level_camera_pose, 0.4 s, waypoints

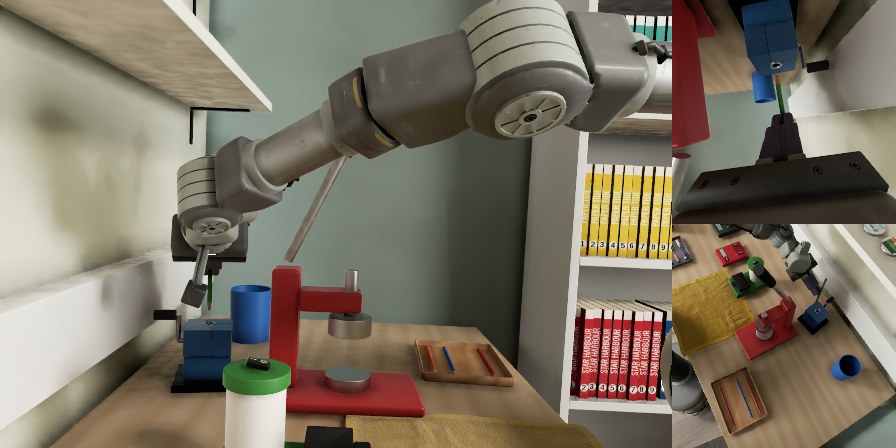R -180 119 792, -19 47 86, -98 0 -21, 4. Camera 309, 0 7 100, 100 -4 0
R455530448481547586402500479004

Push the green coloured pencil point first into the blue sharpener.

R454533453481547586402500478000
